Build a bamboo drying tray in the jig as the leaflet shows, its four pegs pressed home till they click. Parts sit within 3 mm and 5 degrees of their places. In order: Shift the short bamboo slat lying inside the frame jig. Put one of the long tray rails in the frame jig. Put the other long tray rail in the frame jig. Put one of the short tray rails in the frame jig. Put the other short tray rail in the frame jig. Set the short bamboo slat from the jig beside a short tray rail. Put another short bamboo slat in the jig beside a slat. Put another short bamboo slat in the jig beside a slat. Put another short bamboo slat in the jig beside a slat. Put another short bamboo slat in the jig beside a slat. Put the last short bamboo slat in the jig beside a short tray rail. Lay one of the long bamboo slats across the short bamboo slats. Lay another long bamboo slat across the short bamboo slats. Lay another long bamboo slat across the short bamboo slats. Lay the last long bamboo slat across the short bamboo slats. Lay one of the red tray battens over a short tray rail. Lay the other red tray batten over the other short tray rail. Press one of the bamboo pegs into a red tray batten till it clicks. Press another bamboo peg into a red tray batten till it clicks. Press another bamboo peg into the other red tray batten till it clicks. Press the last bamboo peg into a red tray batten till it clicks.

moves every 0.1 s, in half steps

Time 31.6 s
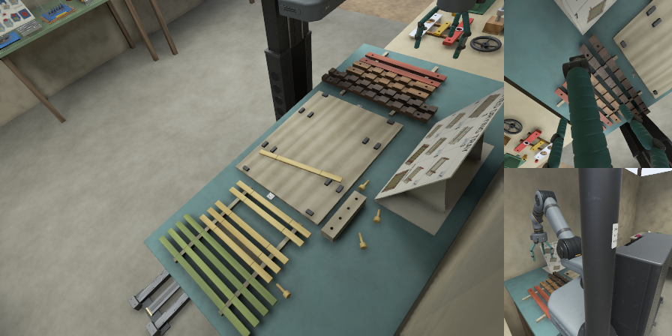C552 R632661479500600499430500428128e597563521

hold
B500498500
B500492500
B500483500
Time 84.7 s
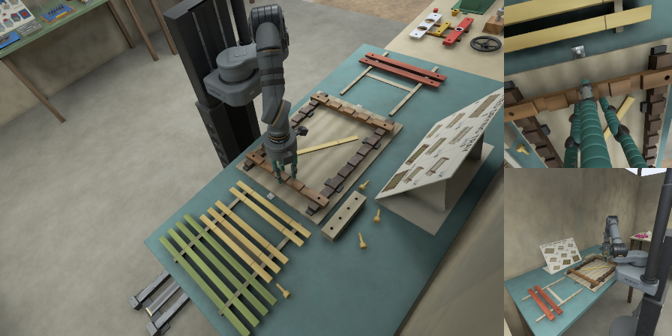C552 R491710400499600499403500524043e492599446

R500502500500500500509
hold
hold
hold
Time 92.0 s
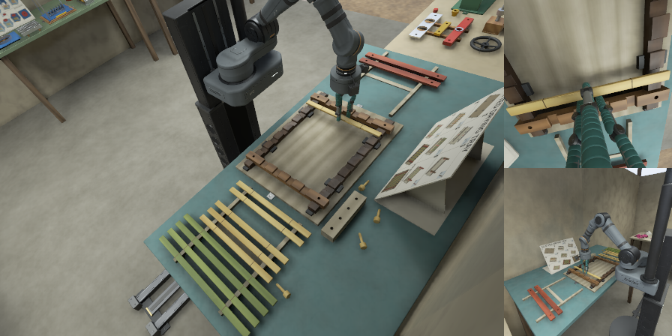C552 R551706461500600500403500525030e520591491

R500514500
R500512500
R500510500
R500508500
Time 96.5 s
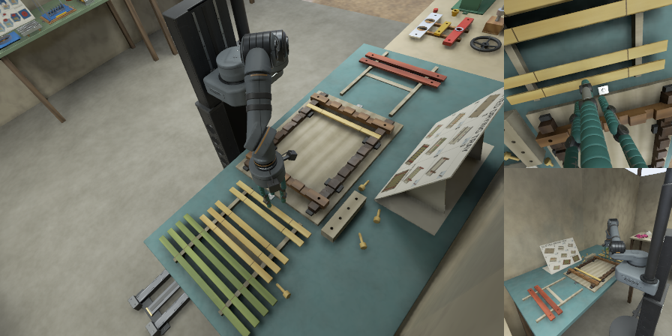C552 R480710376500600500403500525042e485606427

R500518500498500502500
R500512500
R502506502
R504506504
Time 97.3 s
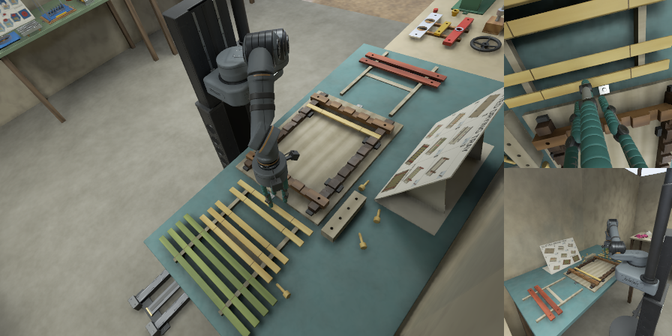C552 R481712378499600498403499525042e486607429

R504500504
R502496502
R495494494
R485494487
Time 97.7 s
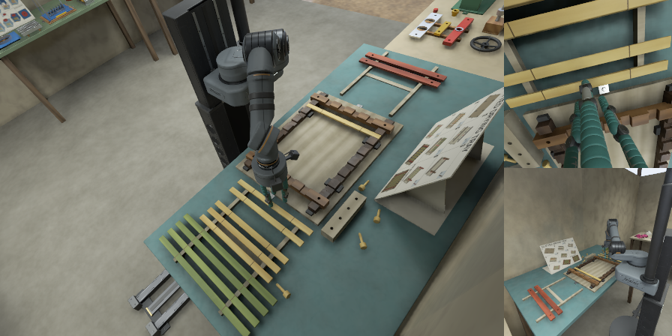C552 R481711377499600498403500525042e486606428

R483494485
R485496485
R493498491
hold
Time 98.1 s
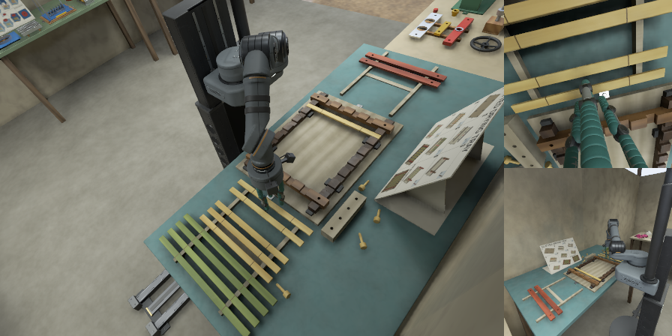C552 R478710375499600499403500525042e484607426

hold
R500506500500498498500
R500512502
R500514502
R500514502e500516498
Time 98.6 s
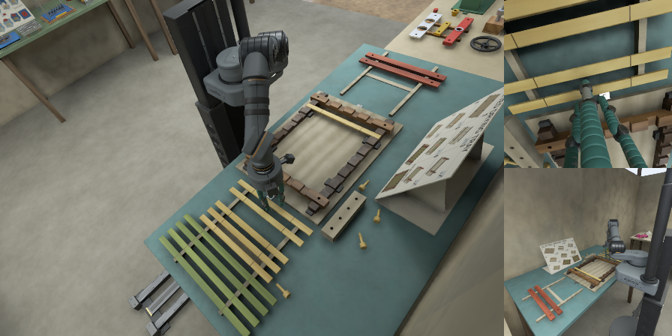C552 R478712375500600499403501524042e484608426

R500508500
R500502500500498500500
R500500500
hold
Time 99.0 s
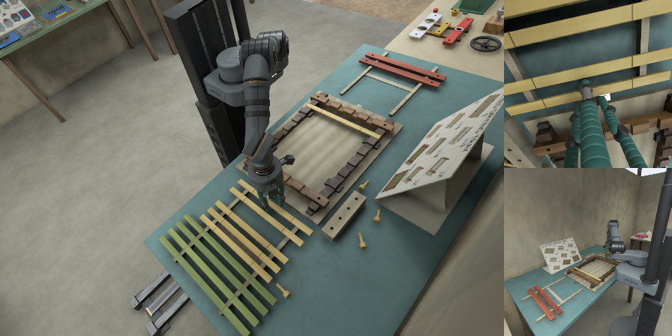C552 R478713375500600499403501524042e484609426

R500500500500500500478
hold
hold
hold
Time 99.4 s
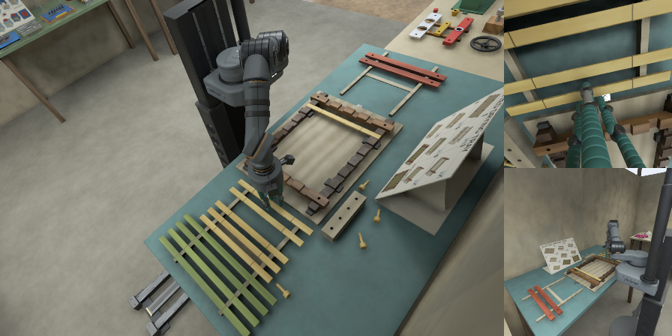C552 R478713375500600499403501524032e484609426

hold
hold
hold
hold
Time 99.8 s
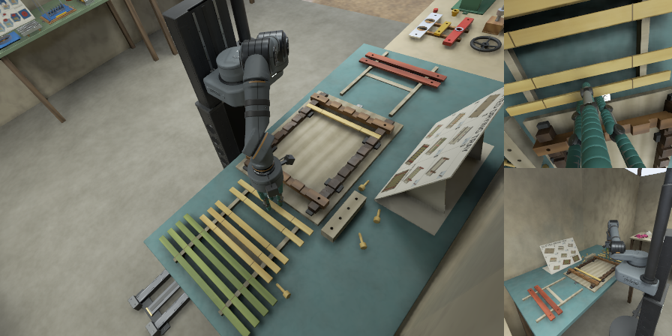C552 R478713375500600499403501524030e484609426

R500498500
R500486500
R500474500
R504468502
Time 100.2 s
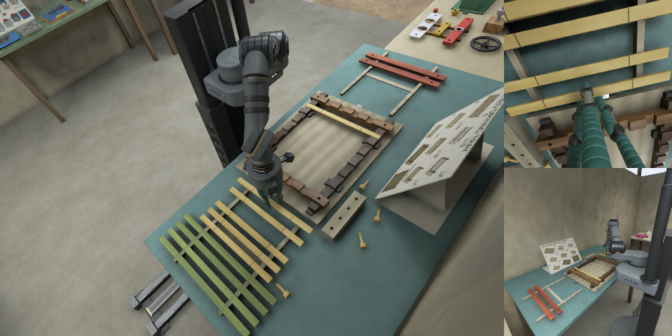C552 R478711375500600499403501524030e484608426

R509468509
R526466530
R542466552
R555476569
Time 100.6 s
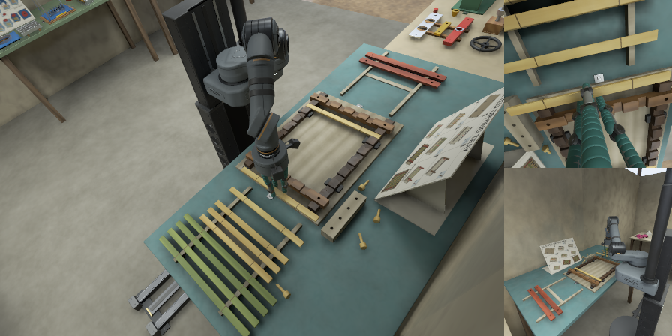C552 R485702383501600498403501524030e487601434

R560490575
R562498577
R562500577
R564500577
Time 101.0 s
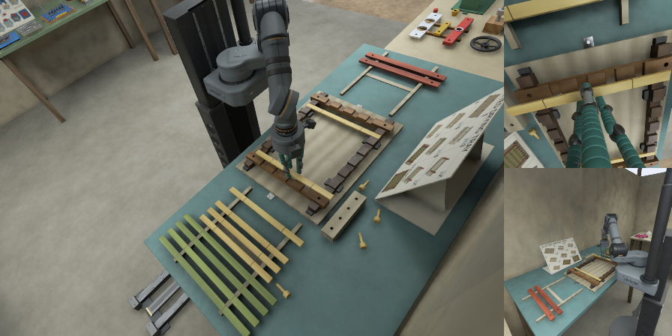C552 R497702398501600498403501524030e495595448

R564500577504502500500
R562500575
R562500577502500500500
R562498577
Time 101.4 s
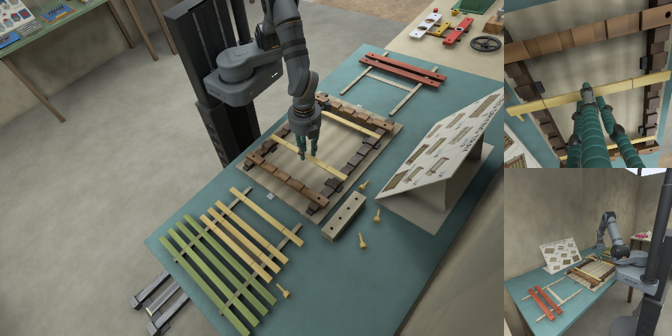C552 R513702417500600499403500524030e502591460

R564498577
R564500577
R562500577
R562500575
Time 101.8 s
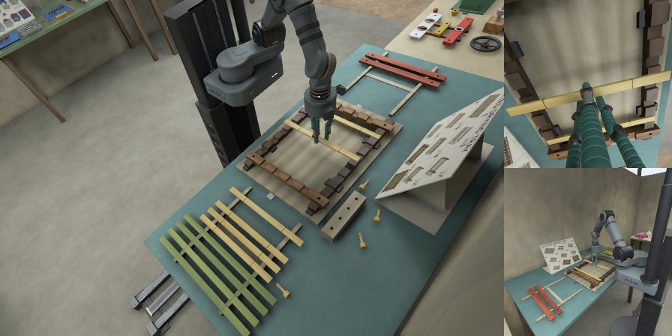C552 R525702432500600499403501525030e508588472

R560502573502500500500
R555506567
R547510558e519512544
R535514543
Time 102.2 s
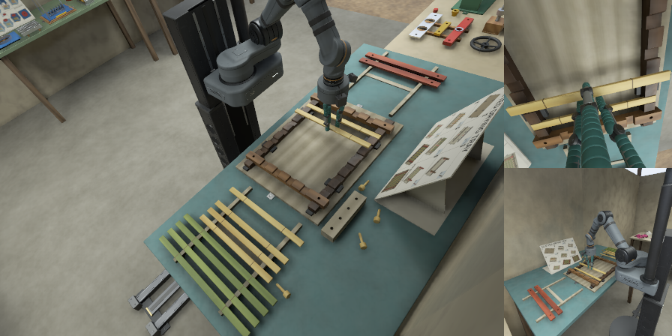C552 R538703447500600500403500525030e514588482

R520516526500500500500
R509512509
hold
hold
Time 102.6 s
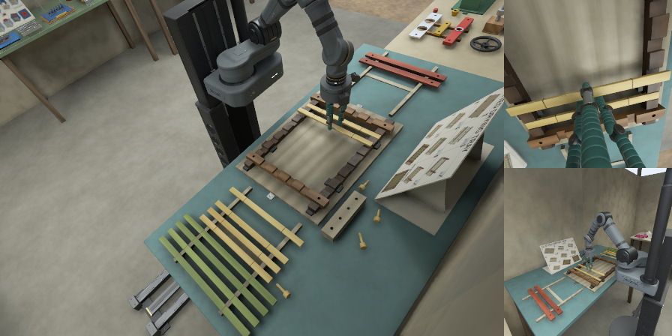C552 R541706451500600500403500525030e515590484

hold
R500504500498500498500
R500510500
R498512500498498500500
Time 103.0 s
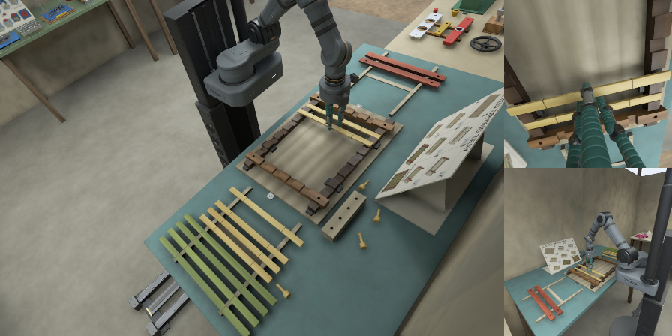C552 R541707451501600499403501525030e515590484

R498512500
R500512500
R500512500
R500508500
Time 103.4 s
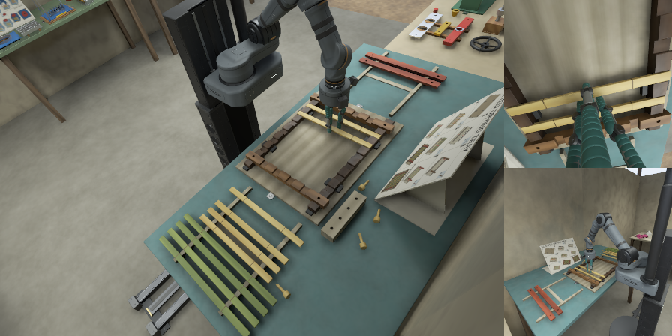C552 R540710451501600499403501524030e516592483

R500504500500500500510
R500502500500500500509
hold
hold
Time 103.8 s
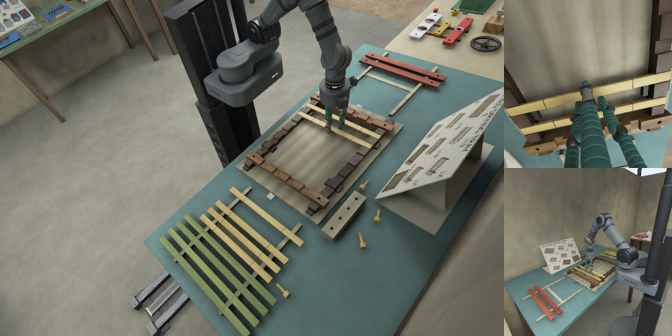C552 R540710451501600499403501524039e516592483

hold
hold
R500486500
R498472498500500500504
R491470489
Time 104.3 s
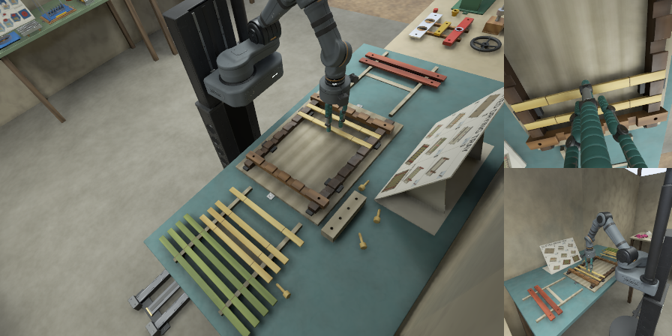C552 R540706450501600499403501524043e515590484

R480472476
R462480453
R445488433
R436494423
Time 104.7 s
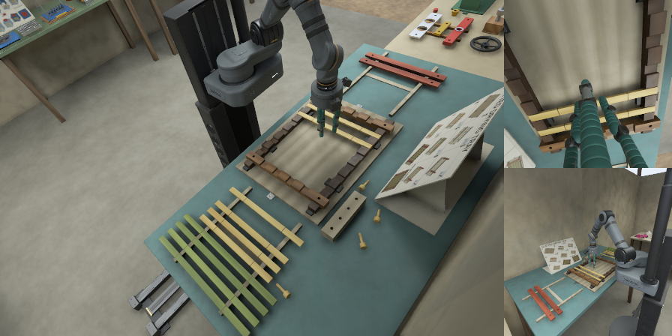C552 R532702441501600499403501524043e511588479

R433498416
R433500416e471512443
R430500418500502500500e469514443
R430500418e469516443
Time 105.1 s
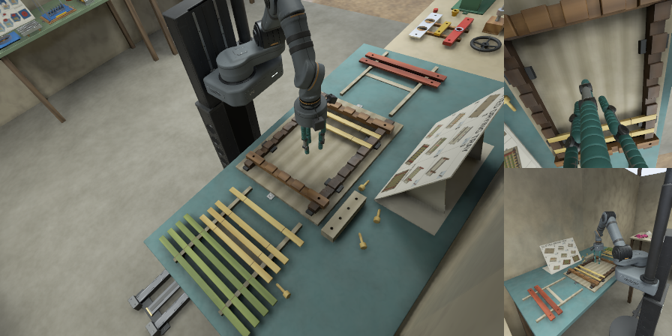C552 R515702420501600499403501525043e504590466

R431500416
R433500416500500500500
R432500418
R430500418
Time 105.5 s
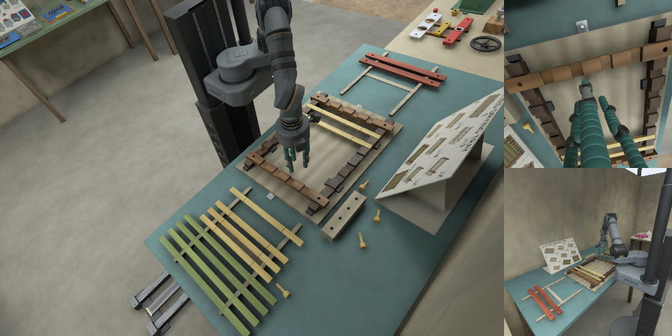C552 R502702404501600500403501525043e497594452

R430500418
R431502416
R433502416500502502500
R432502418
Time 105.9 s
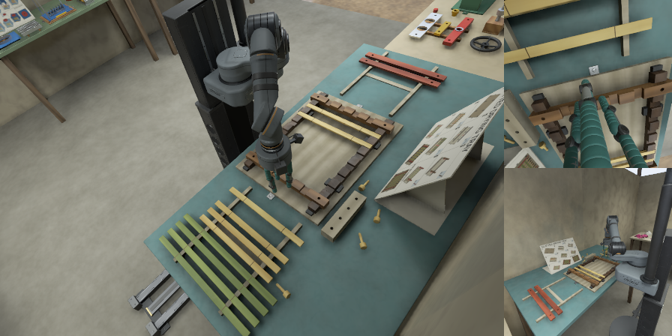C552 R484702383500600501403500525043e489599436

R436504423
R440512429e463540443
R449522438
R465530459
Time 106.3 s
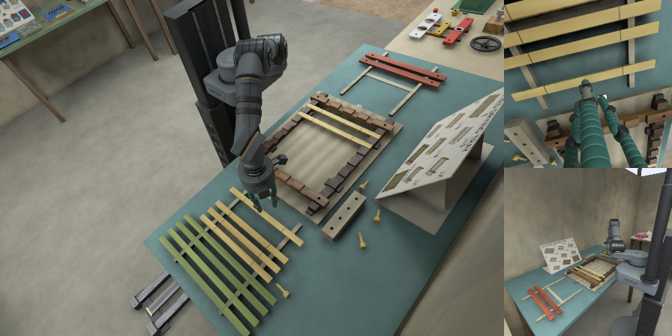C552 R472706369500600501403499525043e481607422

R484530479
R495518492
R500506500498500500500
R500500500
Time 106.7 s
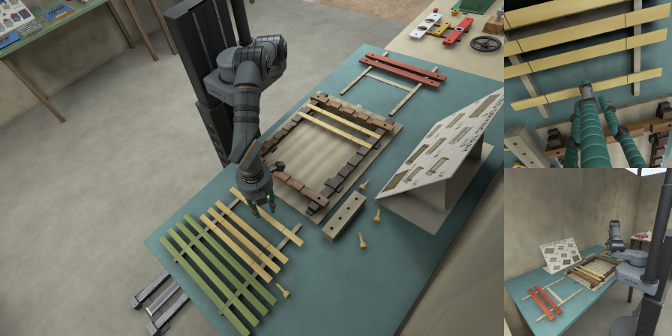C552 R470709367500600501403500525043e479611419

hold
R500502500
R500510500498500500500
R500518498
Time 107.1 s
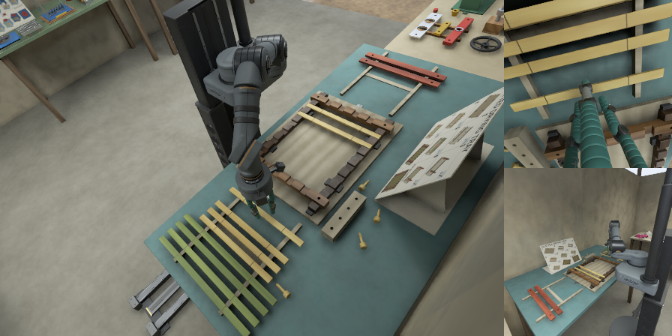C552 R470710367500600500403500525043e479611420

R502520498498500500500
R502518498
R500510502
hold
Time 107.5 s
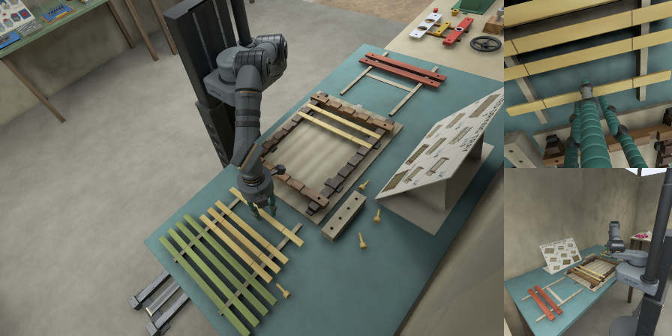C552 R470714367500600499403500525043e479613419

hold
hold
R500500500500500500477
hold
hold
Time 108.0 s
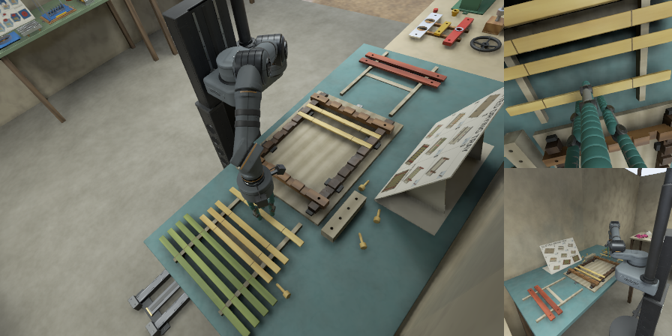C552 R470714367500600499403500525037e479613419

hold
hold
hold
hold
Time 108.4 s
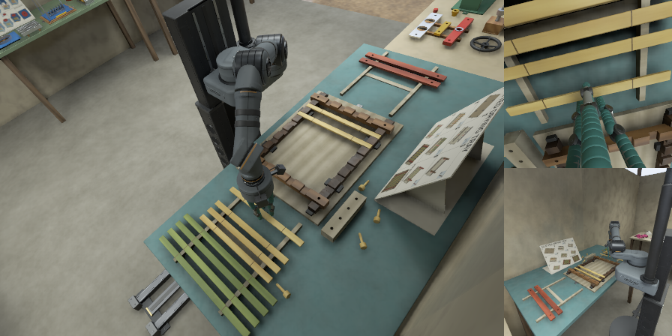C552 R470714367500600499403500525030e479613419

hold
R500498500
R500490500
R502478502
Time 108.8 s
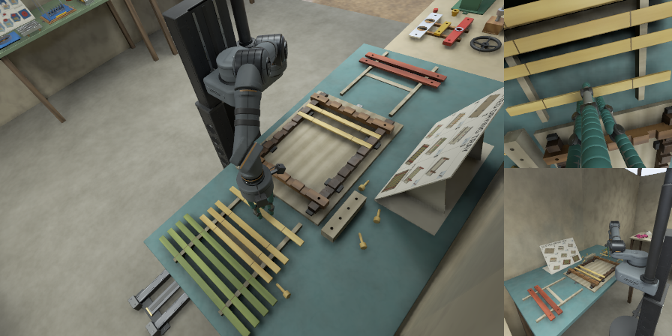C552 R471712367500600499403500525030e479612420

R509462511
R520452524
R538458547
R555472569
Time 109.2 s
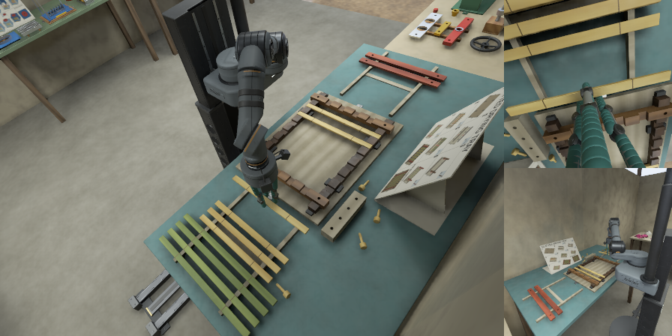C552 R475704372500600498403501525030e482605427

R564484577
R566494580
R564500579504500500500
R564500579
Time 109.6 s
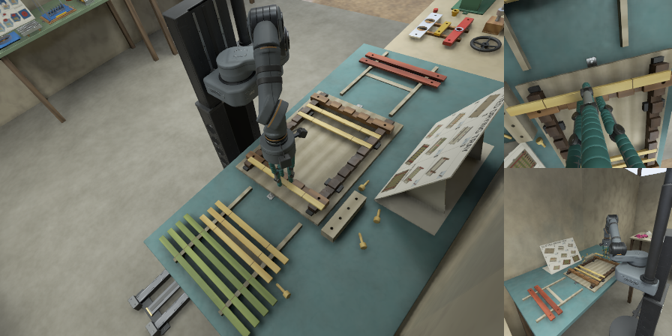C552 R491702392500600499403501525030e491597441

R564500579
R566500582
R566500580502498500500e531486565
R564500579e529490565
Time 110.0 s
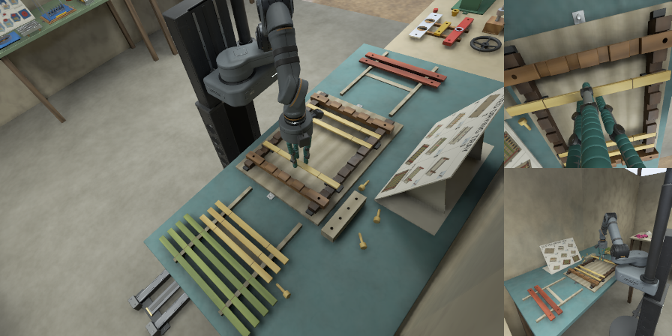C552 R506702410500600499403501524030e498593455

R562500579
R564500579
R566500580502500500500
R564500577
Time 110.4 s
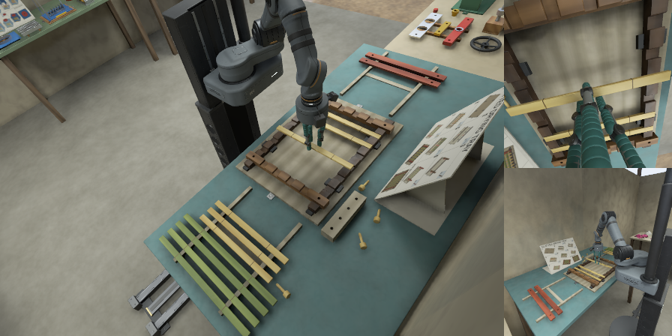C552 R520702428500600499403500524030e504590468

R556504571
R547510562502500500500
R535516543
R522518526
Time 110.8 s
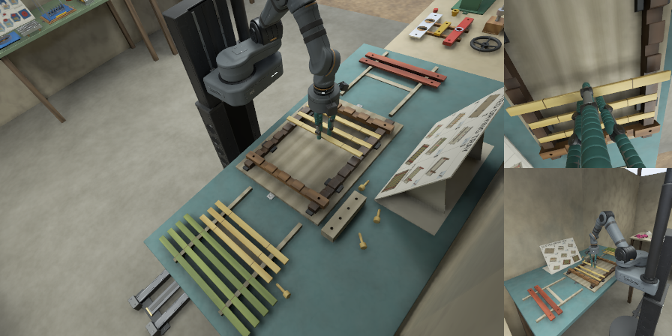C552 R529704439500600500403500524030e510589476

R511512511
hold
hold
hold
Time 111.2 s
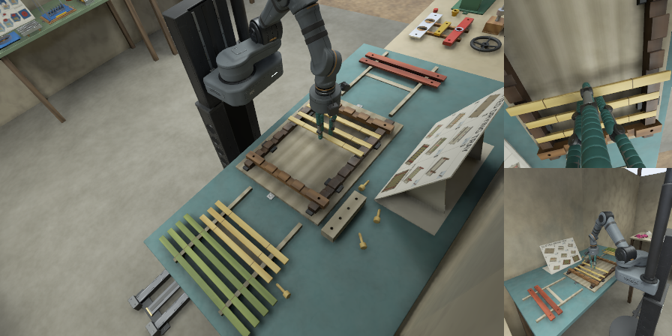C552 R530706440500600500403500524030e511590476

R498504500498500500500
R498510500496500498500
R500512500
R500512500
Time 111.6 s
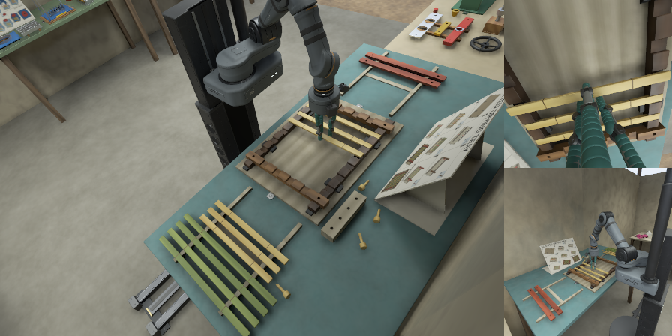C552 R530707440501600499403502524030e510590477

R500514500
R500512500
R500508500
R500504500500500500510
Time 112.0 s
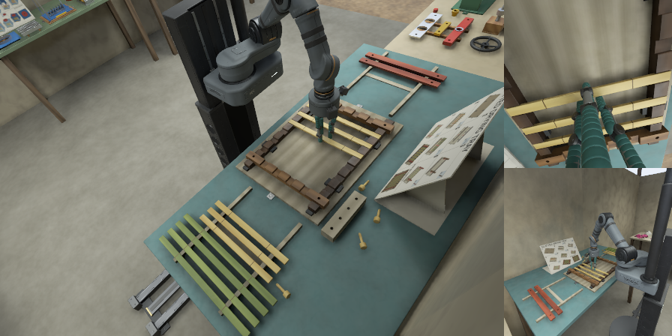C552 R530710440501600499403501524030e511592476

R500502500500500500509
hold
hold
hold
hold
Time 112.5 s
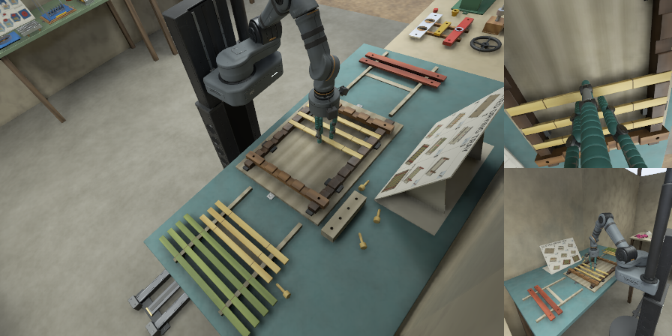C552 R530710440501600499403501524039e511592475

R500486500
R498472498500500500503
R491468489
R482472478
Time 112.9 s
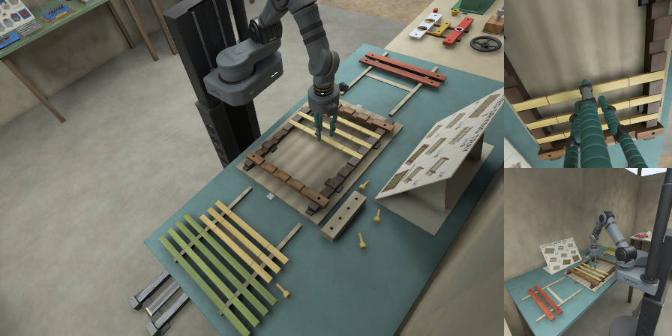C552 R530706440501600498403502524042e510589477

R464480455e477498484
R445486433
R436492423
R433498416
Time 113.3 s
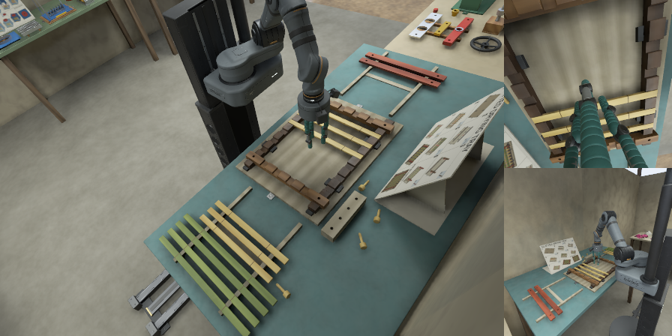C552 R518702426501600499403501524042e504589470

R430502418
R432502418
R432500418
R430500418
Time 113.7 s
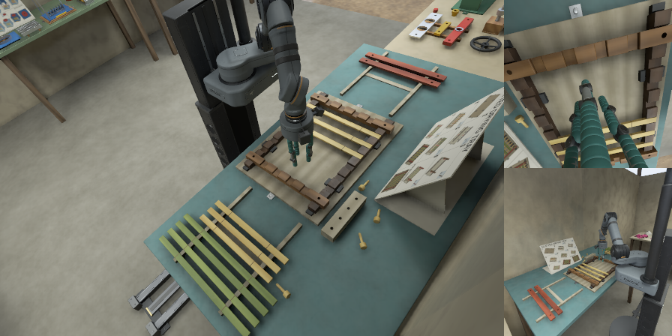C552 R505702410501600499403501524042e498593455

R431500416500500500500
R431500416
R433500416500502500500e465530435
R432500418e463536439
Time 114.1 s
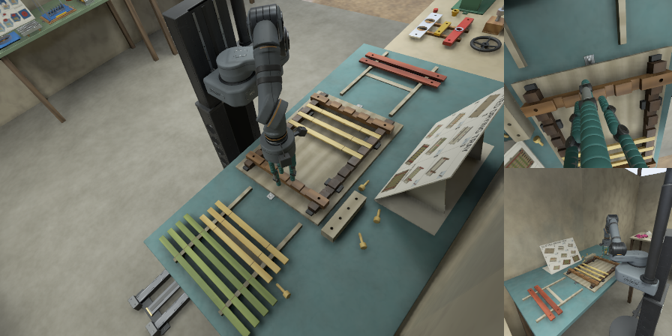C552 R488702389501600500403501525042e490598440

R430502418
R430502418
R432502418
R436504421
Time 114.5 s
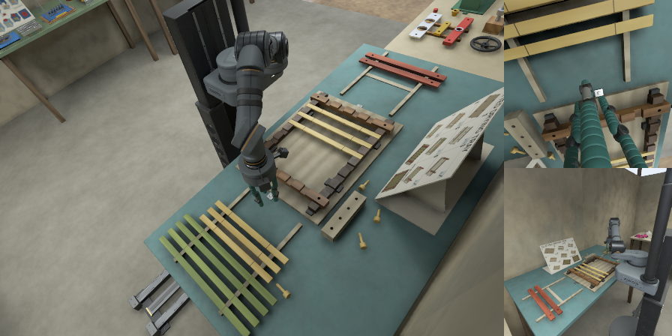C552 R473702371501600501403500525042e480605424

R440512429498500502500
R449522440
R467530459498500500500
R484532479
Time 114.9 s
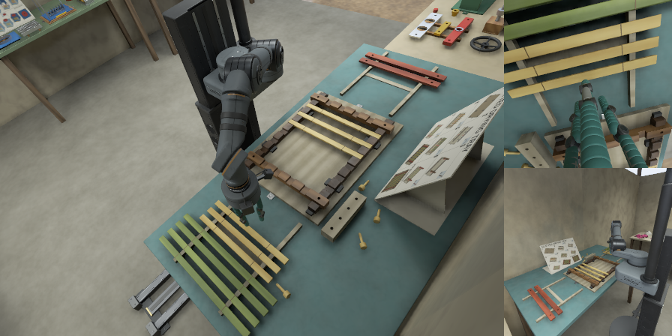C552 R461707358500600501403500525042e472613412

R497520492
hold
hold
hold
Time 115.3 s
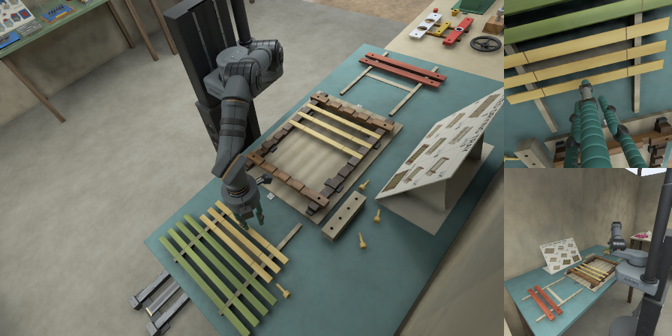C552 R461709357500600500403500525042e472615411

R500508498
R498516498498500502500
R498516498
R502512502
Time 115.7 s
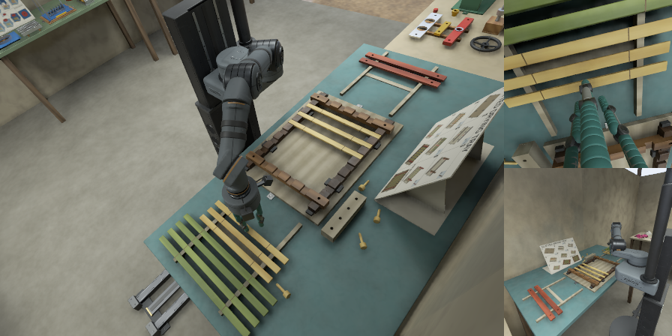C552 R461711357499600499403500525042e472616411

R502506502
R506504504
R507504509
R511504511
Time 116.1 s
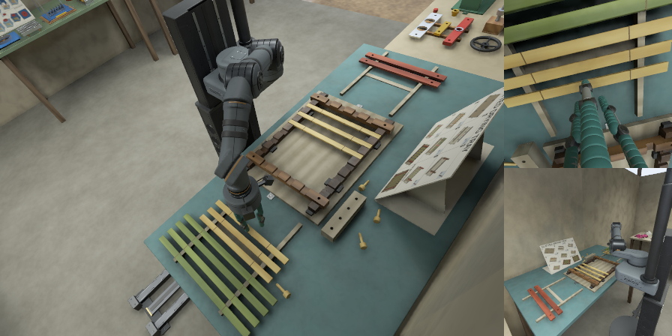C552 R461712357499600499403499525042e473616412

R509504509
R505504506
R504500504
R502496502
